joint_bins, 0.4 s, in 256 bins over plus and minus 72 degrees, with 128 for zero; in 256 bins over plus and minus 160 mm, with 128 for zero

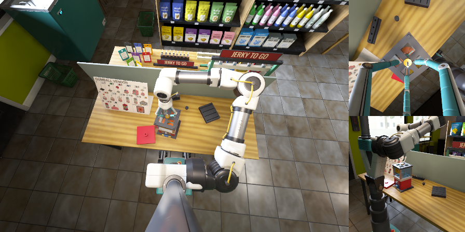R joints 117 18 -103 105 -68 80 79, 385 59 328, 0 0 -100, -100 -5 0, 52, tips 0 -32 199, 28 16 200, -28 16 200. Torso joints 367. Base. Camera 58 -3 1126, 36 1 -93, 3 -100 0

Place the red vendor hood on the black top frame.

126 116 133 123 128 130 110 76 128 128 128 128 128 128 128 128 128 128 128 128 128
